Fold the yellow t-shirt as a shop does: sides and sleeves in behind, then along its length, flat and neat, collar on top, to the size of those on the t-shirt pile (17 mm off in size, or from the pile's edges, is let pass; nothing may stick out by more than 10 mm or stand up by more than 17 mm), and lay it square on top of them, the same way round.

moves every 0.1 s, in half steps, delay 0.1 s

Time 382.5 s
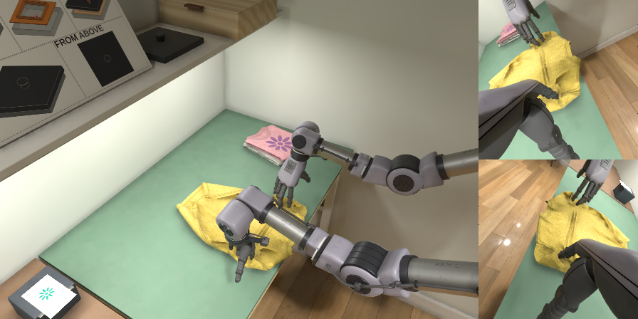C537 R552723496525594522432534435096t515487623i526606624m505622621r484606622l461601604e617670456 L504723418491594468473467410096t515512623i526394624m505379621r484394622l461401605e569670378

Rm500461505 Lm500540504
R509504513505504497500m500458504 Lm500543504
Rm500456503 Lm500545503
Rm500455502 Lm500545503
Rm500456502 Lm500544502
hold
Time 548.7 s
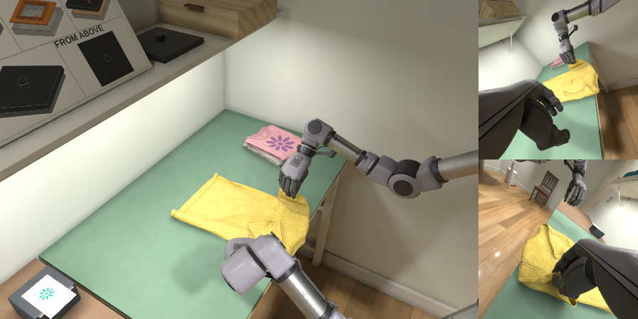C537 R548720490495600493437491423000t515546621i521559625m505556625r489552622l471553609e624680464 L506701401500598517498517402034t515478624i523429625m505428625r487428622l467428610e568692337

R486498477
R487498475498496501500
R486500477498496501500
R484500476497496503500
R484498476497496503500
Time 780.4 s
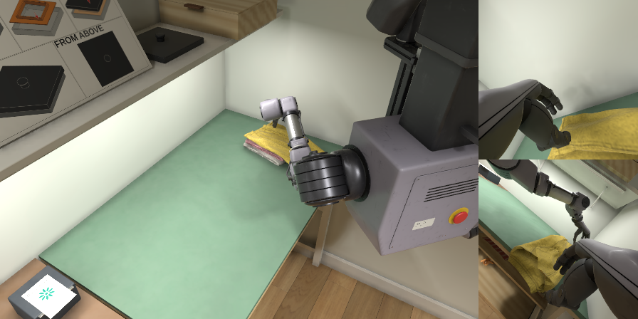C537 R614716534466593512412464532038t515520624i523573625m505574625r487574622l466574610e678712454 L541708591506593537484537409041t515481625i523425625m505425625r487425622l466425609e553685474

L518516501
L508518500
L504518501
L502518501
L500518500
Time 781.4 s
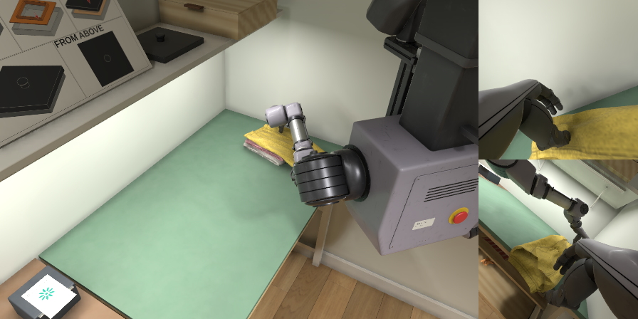C537 R614716534466593512412464532038t515520624i523573625m505574625r487574622l466574610e678712454 L546715591507593537481537409040t515480625i523426625m505425625r487425622l466425609e555685474

Lt500501500
L500502500
hold
L498502499t500502500
L499502498
L495502494
L494502492t499502500
L490502491t499503500
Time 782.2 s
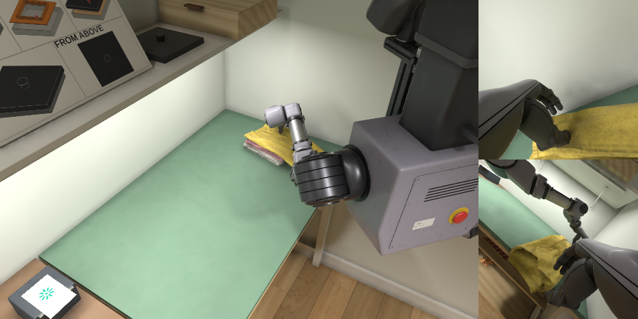C537 R614716534466593512412464532038t515520624i523573625m505574625r487574622l466574610e678712454 L546715591507593537481537409039t516480624i523426625m505425625r487425622l466425609e554685474

L490500491
L492500493t499503500
L495500494
L497498497
L499496498
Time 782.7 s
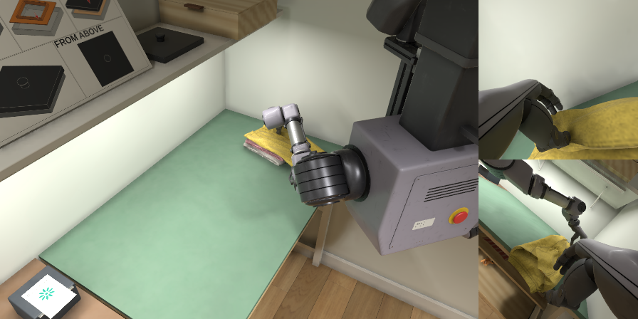C537 R614716534466593512412464532038t515520624i523573625m505574625r487574622l466574610e678712454 L544715589507593537481538409041t515481624i523426625m505425625r487425622l466425609e554687472

L498490499
L498486499
L498478499t500499500
L496474499t501500500
L487470494498498499500t501498500m500501500r500502500l500502500
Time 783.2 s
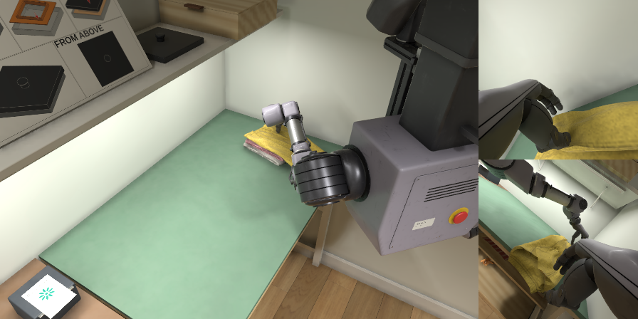C537 R614716534466593512412464532038t515520624i523573625m505574625r487574622l466574610e678712454 L543711588507593537481537409042t515482624i523426625m505425625r487425622l466425609e554687472

L476470489t501494500i500503500m500502500r501506500l501505500
L466468482498496501500t500498500i500501500m500501500r500501500l500501500
L458470473498494501500t500498500i500501500m500501500r500501500
L453472469498494501500r500498500l500499500
L451476469496494501500t500501500
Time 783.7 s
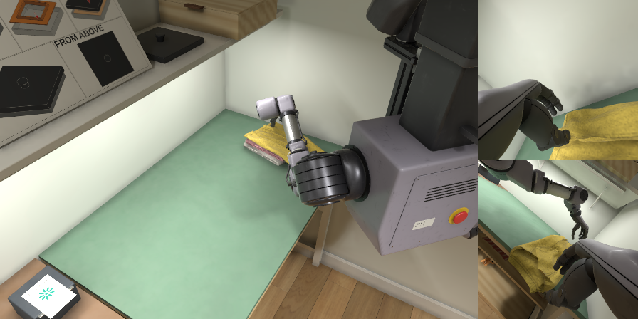C537 R614716534466593512412464532038t515520624i523573625m505574625r487574622l466574610e678712454 L535703583505593535485536408037t515479624i523427625m505427625r487428622l466426609e552688472

L459480475496494499500t499500500i500501500
L475486486498496499500
L486494492
hold
hold
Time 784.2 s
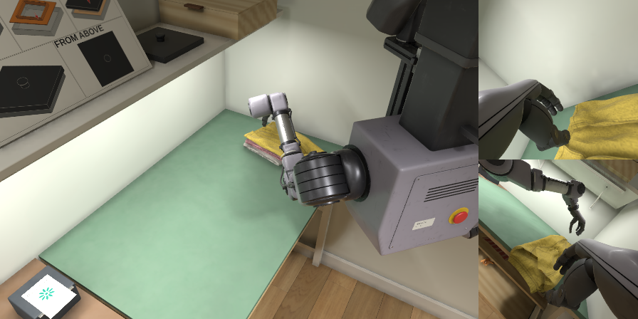C537 R614716534466593512412464532038t515520624i523573625m505574625r487574622l466574610e678712454 L527699579504594534488534407037t515479624i523428625m505427625r487427622l466427609e548690470

hold
hold
hold
hold
L501500502
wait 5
R499500502500502500500 B500499500
B499498501
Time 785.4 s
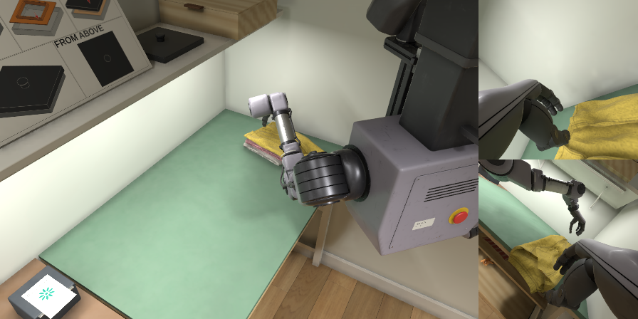C537 R614716534466593512412464532038t515520624i523573625m505574625r487574622l466574610e678712454 L527699579504594534488534407037t515479624i523428625m505427625r487427622l466427609e548690470

R499500502
R498500501 L501500498 B498498502
B498498502
R498500501 B498498502
R497500503 B497497502
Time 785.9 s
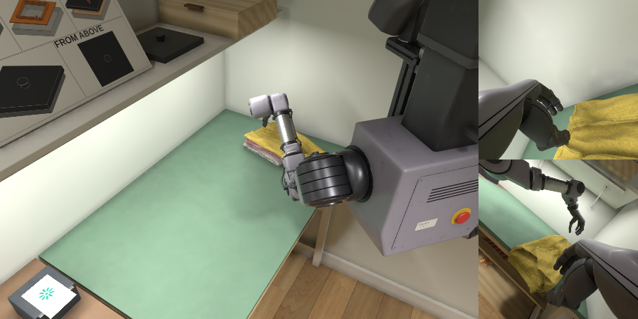C537 R614716534466593512412464532038t515520624i523573625m505574625r487574622l466574610e678713454 L528699578504594534488534407037t515479624i523428625m505427625r487427622l466427609e548690470

R494500505500502500500 B497496503
R497500503 B497496503
R497500503500502500500 B496496503
R494500505 B495495504
R494500505 B495495504
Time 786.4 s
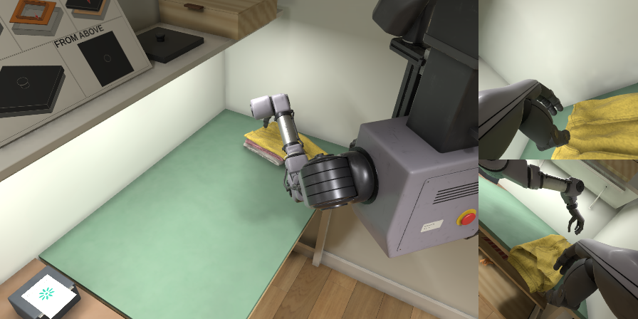C537 R614716534466593512412464532038t515520624i523573625m505574625r487574622l466574610e677714454 L528699575504594534490534407037t515479624i523428625m505427625r487427622l466427609e551690467

R494500507500502500500 B495495504
R494500507 B495495504
R494500505500502500500 B495494505
R494500507500502500500 B495493505
R494500507500502500500 B494493505
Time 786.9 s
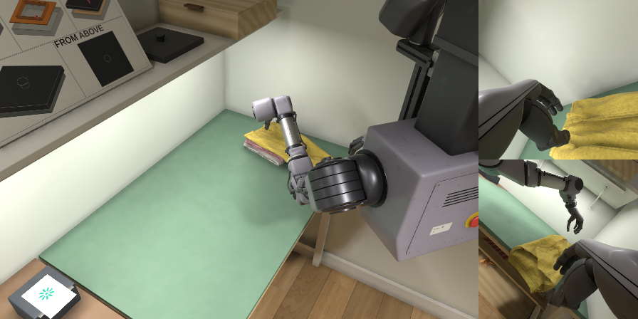C537 R614716534466593512413464532038t515520624i523573625m505574625r487574622l466574610e676714454 L529699573503594534491534406037t515479624i523428625m505427625r487427622l466427609e553690465

R491500508500502500500 B493493506
R492500506500502500500 B493493506
R492500506500504500500 B493492506
R493500510 B493492506
R491500510500502500500 B493491507
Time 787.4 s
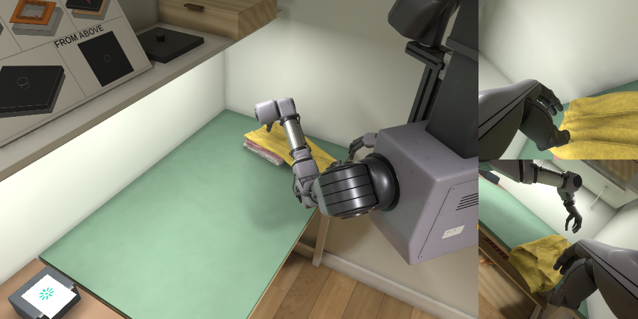C537 R614716534466593512413464533038t515520624i523573625m505574625r487574622l466574610e675715454 L531699569502594534493534406037t515479624i523428625m505427625r487427622l466427609e557690462

R489500507500502500500 B492491507
R491500508500504500500 B492491507
R491500508 B492491507
R489500509500502500500 B491490508
R490500512500504500500 B491490508
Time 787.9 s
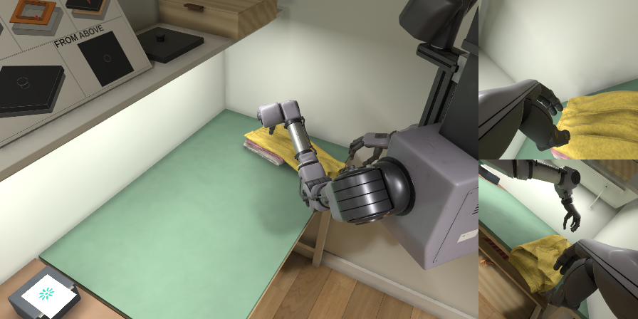C537 R614716534466593512412464532038t515520624i523573625m505574625r487574622l466574610e674716454 L533699564501594534496534406037t515479624i523428625m505427625r487427622l466427609e562690457

R489500509500504500500 B491490508
R489498509500504500500 B491490508
R488498513 B490489508
R488500511500504500500 B490488509
R491502510 B490488509
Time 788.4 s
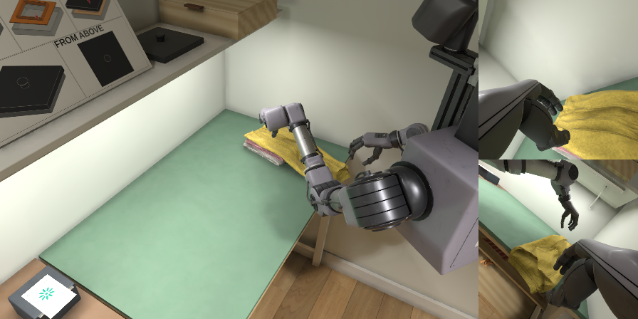C537 R614716534466593512413464532038t515520624i523573625m505574625r487574622l466574610e674716454 L535699559500594534498534406037t515479624i523428625m505427625r487427622l466427609e567690454

R488500511502504501500 B490489509
R486498512502504501500 B489489509
R486500511500504500500 B490488509
R488500511500504500500 B490488509
R488500513500504500500 B489488510
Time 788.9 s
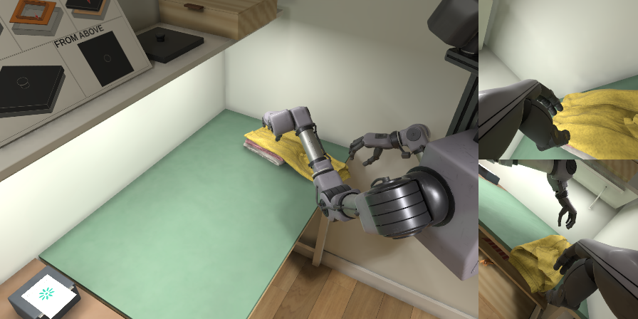C537 R614716534466593512413464533038t515520624i523573625m505574625r487574622l466574610e674715454 L537699553499594534502534406037t515479624i523428625m505427625r487427622l466427609e573690449

R486500512500504500500 B489488510
R486500511500504500500 B489487510
R488500513500504500500 B489487509
R488500513501504498500 B488487510
R486500512500504500500 B488487510
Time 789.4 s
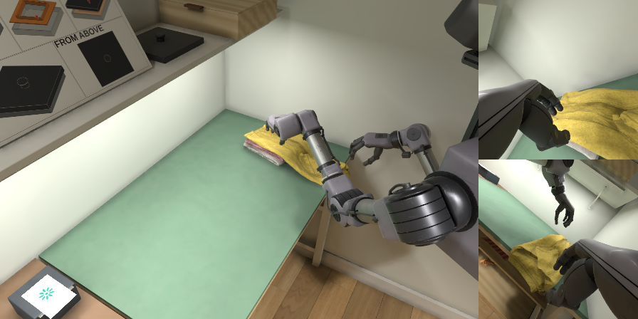C537 R614716534466593512413464532038t515520624i523573625m505574625r487574622l466574610e675714454 L541699546498594534505534406037t515479624i523428625m505427625r487427622l466427609e581690443

R486500511500504500500 B488487510
R486500512500504500500 B489487510
R487498515500504500500 B489487510
R485500514500504500500 B489487510
R486500512500504500500 B488487511
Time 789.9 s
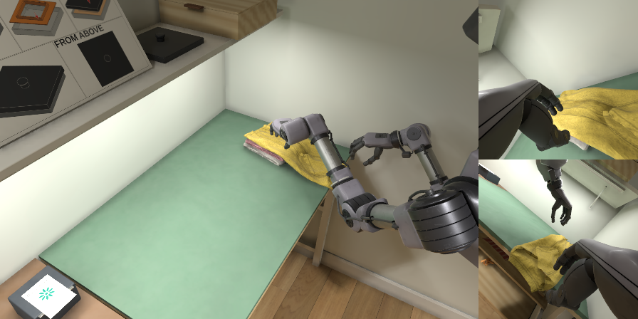C537 R614716534466593512412464532038t515520624i523573625m505574625r487574622l466574610e677713454 L544699540496594534509534406037t515479624i523428625m505427625r487427622l466427609e589690439

R488500511502506501500 B488487511
R486500512 B488486510
R486500512500504500500 B488486510
R487498515500504500500 B488487510
R486500512500504500500 B488487511
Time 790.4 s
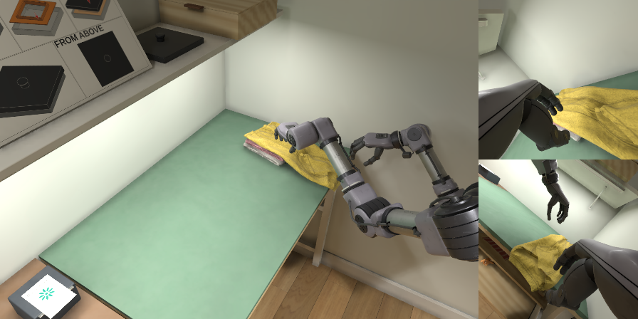C537 R615716534466593512413464533038t515520624i523573625m505574625r487574622l466574610e680712454 L548699534495594534512534407037t515479624i523428625m505427625r487427622l466427609e595690435

R484500512500504500500 B488487511
R486500512500504500500 B488486510
R487500515500506500500 B488486510
R487500515 B489487510
R486500512500504500500 B489487510
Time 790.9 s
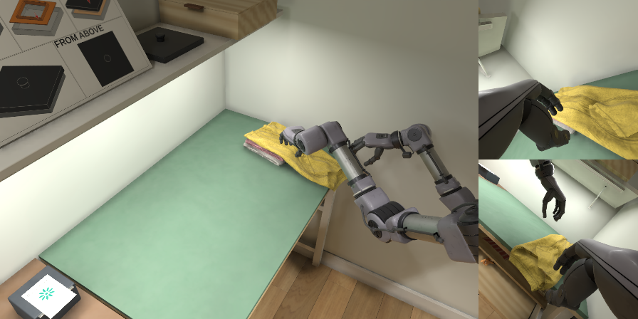C537 R615716534466593512413464533038t515520624i523573625m505574625r487574622l466574610e683710454 L552699528494594533516534407037t515479624i523428625m505427625r487427622l466427609e603690431

R484500512500504500500 B489487510
R486498512502504501500 B488487511
R488500511502504501500 B488487510
R488500511500504500500 B489487510
R488500513500504500500 B489487510
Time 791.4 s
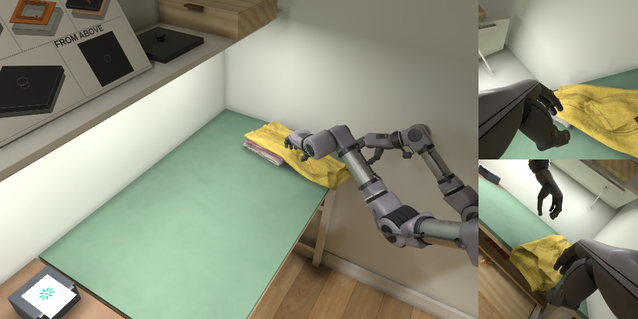C537 R615716533466593512413464532038t515520624i523573625m505574625r487574622l466574610e686708455 L556699522493594533520534408037t515479624i523428625m505427625r487427622l466427609e611690427

R487500515500504500500 B489488510
R486500512500504500500 B489488509
R486500511500504500500 B489488509
R488500511500504500500 B490488509
R488500511500504500500 B490488509
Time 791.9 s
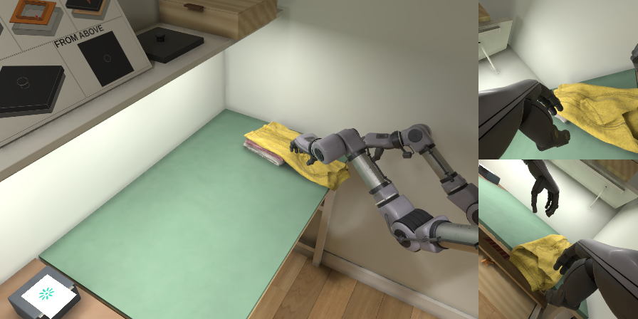C537 R615716534466593512413464533038t515520624i523573625m505574625r487574622l466574610e690706456 L560699517492594533523534409037t515479624i523428625m505427625r487427622l466427609e618690424

R486498511500504500500 B490489509
R488500511500504500500 B490489509
R488500511502504501500 B490489509
R488500511502504501500 B490489508
R489500509500504500500 B491490508
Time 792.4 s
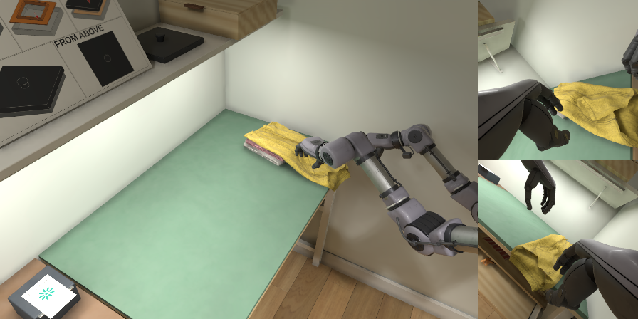C537 R615716534466593513413464533038t515520624i523573625m505574625r487574622l466574610e694704457 L565699511490594533526534410037t515479624i523428625m505427625r487427622l466427609e627690420

R489500509 B491490508
R489500509500502500500 B491490508
R491500510500504500500 B491490508
R491500510 B491490508
R489498509500502500500 B492491507
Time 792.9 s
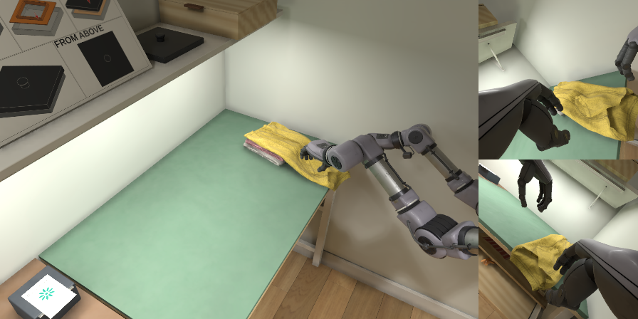C537 R615716533466593512413464533038t515520624i523573625m505574625r487574622l466574610e696702458 L568699508489594532529534410037t515479624i523428625m505427625r487427622l466427609e632690418

R491500508500504500500 B492491507
R491500508 B493491507
R491500508 B493492506
R491500510500502500500 B493492506
R491500508 B493493506
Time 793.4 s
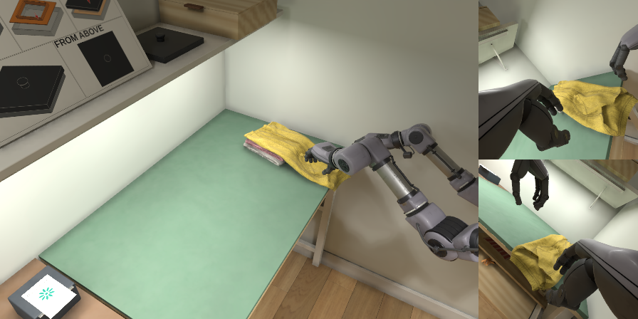C537 R615716534466593512412464532038t515520624i523573625m505574625r487574622l466574610e699701459 L571699504489594532531534411037t515479624i523428625m505427625r487427622l466427609e638690416

R493500504500504500500 B493493506
R492498506 B494493505
R494500507 B494493505
R493500508502502501500 B495494505
R494500505 B495494505
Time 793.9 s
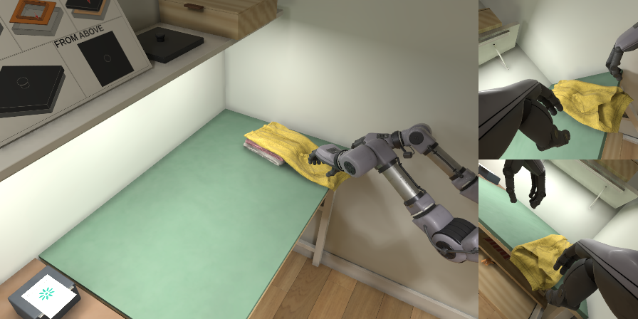C537 R615716534466593512413464532038t515520624i523573625m505574625r487574622l466574610e701699460 L574699501488594532533534412037t515479624i523428625m505427625r487427622l466427609e642690415

R493500502500502500500 B495495504
R494500507 B495495504
R496500505 B496495503
R496500505500502500500 B496495503
R496500505 B497496503
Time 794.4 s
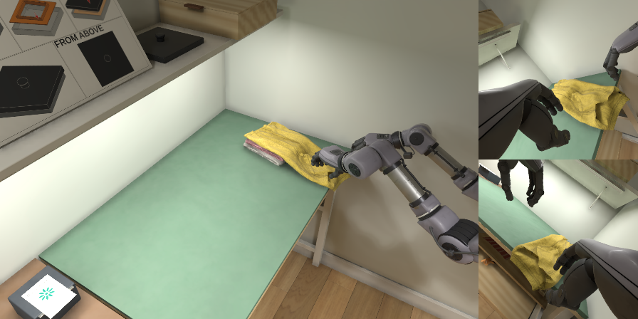C537 R615716534466593512413464533038t515520624i523573625m505574625r487574622l466574610e703698461 L576699499488594532534534412037t515479624i523428625m505427625r487427622l466427609e646690414

R495500503 B497497503
B497497503
R498500501 B497497502
R499500502500502500500 B498498502
R497500503 B498498501
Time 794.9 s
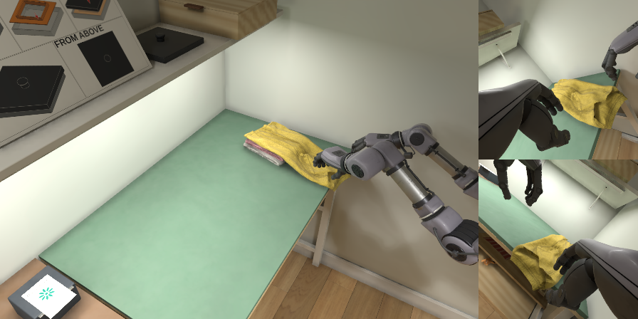C537 R615716533466593512412464532038t515520624i523573625m505574625r487574622l466574610e704697461 L578699498487594531535534413037t515479624i523428625m505427625r487427622l466427609e648690413

B499498501
hold
B499500501
hold
R498500499
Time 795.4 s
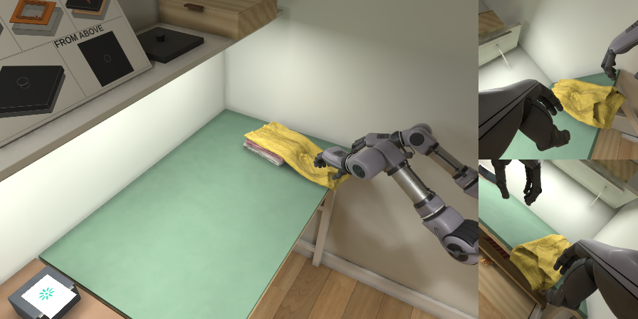C537 R615716533466593512413464532038t515520624i523573625m505574625r487574622l466574610e704697461 L578699497487594531535534413037t515479624i523428625m505427625r487427622l466427609e649690413

hold
R499498502
hold
hold
L502502501502500501500
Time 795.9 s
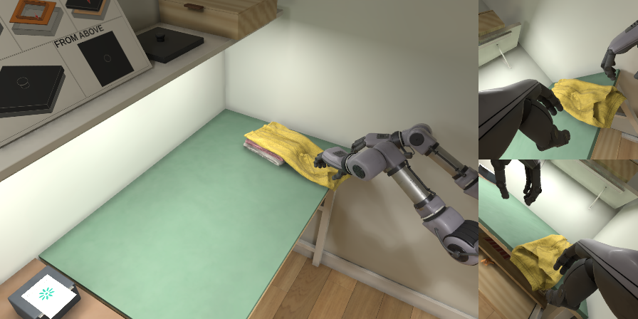C537 R615716533466593512413464532038t515520624i523573625m505574625r487574622l466574610e704697461 L578699497487594531535534413037t515479624i523428625m505427625r487427622l466427609e649690413

R500500500501500502500 L502502501504500501500i500499500l500499500
R503502497502500507500 L504506499506502502500
R504504495503500509500t500499500i500501500 L509508498508502502500t500501500i500498500m500499500r500499500
R504508495503500509500 L511512499511502505500i500499500
R504508495505500512500i500501500m500501500r500501500l500501500 L512516502515502506500t500502500i500498500m500498500r500498500l500499500
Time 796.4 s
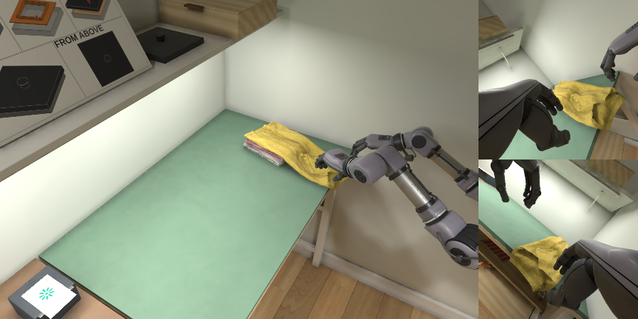C537 R615716532461591514415459532039t515520624i523574625m505574625r487574622l466574610e706699460 L579701498486592536534539414038t515479624i523427625m505427625r487426622l466426609e650692412

R506508493506500516500t500499500i500501500 L514518502517502507500i500499500r500499500
R505510491505502518500t500498500i500501500m500502500r500502500l500502500 L516520503517504505500t500502500i500499500r500499500l500498500
R504512493508502517500i500501500 L514522502517504505500i500499500m500499500r500499500
R502510494508500517500i500501500 L510522501519504508500t500502500i500498500m500499500r500498500l500498500
R504510495506500516500i500501500m500501500l500501500 L512522502519504508500m500499500
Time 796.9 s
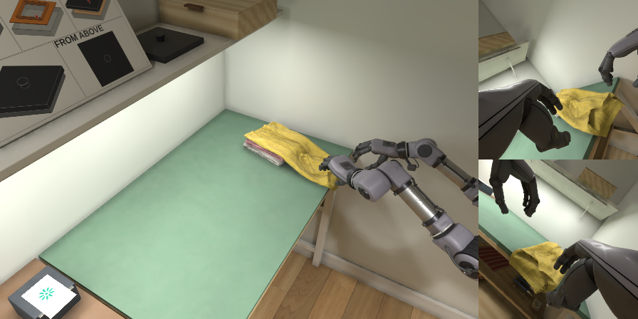C537 R616719531449584520422445530043t515518624i523575625m505576625r487576622l466576610e711704456 L583706499482584550529554420042t514481624i523425625m505425625r487425622l466424609e656699407

R504512495506502516500t500499500i500502500m500501500r500501500l500501500 L513524504517504505500m500499500
R504514495506502516500 L512524503517504505500i500499500m500499500r500499500l500499500
R501512496506500516500t500498500m500501500r500502500l500501500 L510524503517504505500t501502500i500499500m500498500r500499500l500498500
R501512496506500514500m500501500l500501500 L509524505517504505500
R501514498508502515500i500501500m500501500l500502500 L507524506517504505500i500499500r500499500
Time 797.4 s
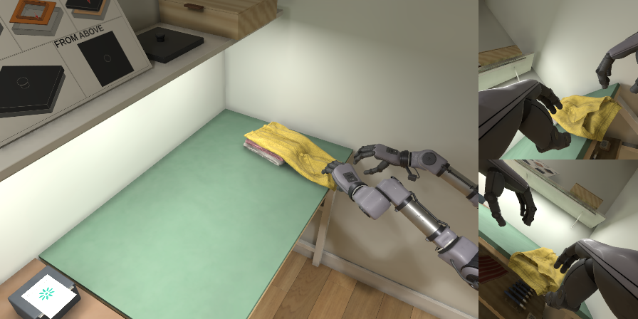C537 R616722530436573525432432526046t514516624i523577625m505577625r486578622l466578610e717708452 L586712500479573565522569431046t515484624i523423625m505423625r487423622l465422609e660704400

R499516498508502517500m500501500r500501500 L505526504517504505500t500501500i500499500m500499500r500499500l500499500
R499516496506502516500t501499500i500501500m500501500r500501500 L506528502517504505500t500501500i500498500m500499500r500498500l500499500
R499514496505502518500t501498500i500501500m500502500l500501500 L507528504517506505500m500499500l500499500
R499516498507502519500i500501500r500501500 L507532504518506503500t500502500m500499500l500499500
R498518499508502517500i500502500r500501500l500501500 L507530506518506503500i500499500m500499500r500499500l500499500
